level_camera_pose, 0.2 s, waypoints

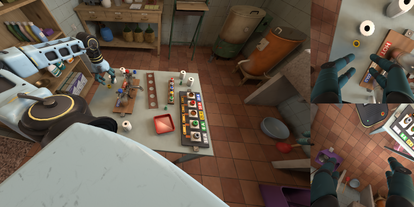R 456 293 21, 0 100 0, -54 0 84, 112, tips 19 -66 131, 19 66 131, -19 66 131, -19 -66 131. L -289 452 461, 1 100 -1, 96 0 29, 32, tips 19 24 131, 19 -24 131, -19 -24 131, -19 24 131. Base. Head 35 57. Camera 547, 0 84 54, 100 0 0
R614573255500600500446500584112t500500500i500500500m500500500r500500500 L428613365501600499596500529032t500500500i500500500m500500500r500500500 B500500500 E500500

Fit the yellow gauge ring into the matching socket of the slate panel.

R614573255500600500445500584112 L423622367500600499595500531032m500501500 B501500500
